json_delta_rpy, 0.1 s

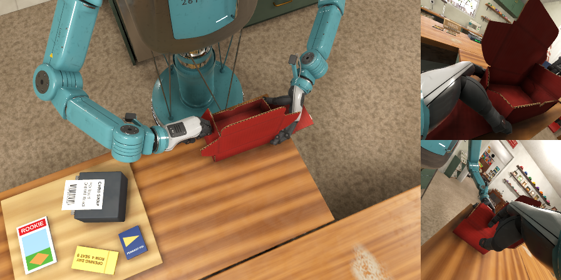R 454 -139 90, 1 38 -92, 1 92 38, 21, tips 16 21 124, 16 71 125, 6 44 74. L 461 62 23, -3 -93 -37, -100 5 -3, 96, tips 14 23 117, 22 -118 119, 6 -107 126. Base. Camera 784 -237 930, -34 13 -93, 37 93 -1

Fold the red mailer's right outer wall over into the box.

{"right": {"position": {"x": 0.1, "y": 6.5, "z": -3.7}, "rotation": {"roll": 0.3, "pitch": 0.0, "yaw": -0.3}, "grip": 0.24}}
